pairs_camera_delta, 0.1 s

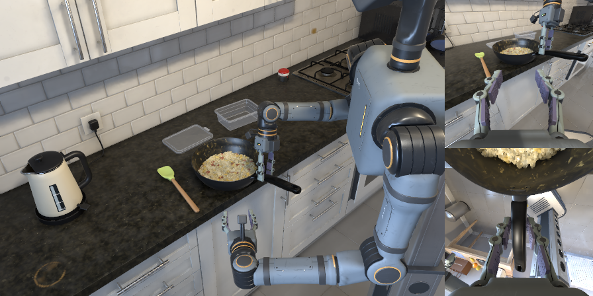R 153 94 1396, -2 95 30, 77 -18 61, 29. L 49 205 1178, -4 -45 89, 100 -6 2, 62. Camera 999, -4 -81 -59

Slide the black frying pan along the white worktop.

R: position x=-30 y=+12 z=-18 rotation rx=+0.0 ry=+8.9 rz=+7.3 grip=-29 | L: position x=+0 y=+0 z=+0 rotation rx=+0.0 ry=+0.0 rz=+0.0
